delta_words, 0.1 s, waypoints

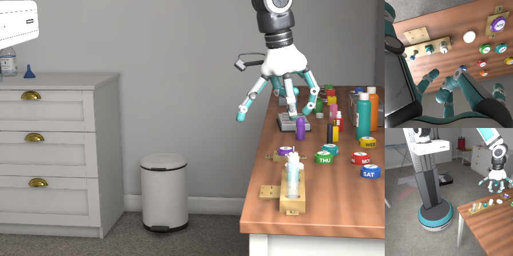R 214 266 1346, 18 98 6, 95 -19 24, 158, tips 0 -119 127, -20 7 94, 69 95 130, -18 25 146, -29 -10 147. Base. Camera 433, -1 22 98, 100 2 0

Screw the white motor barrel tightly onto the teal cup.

R right 3 down 5 near 1 tipnear 2 ccw 4 tipleft 2 close 1t500500500i500500500m500500500r499501501l498500501 B500500500
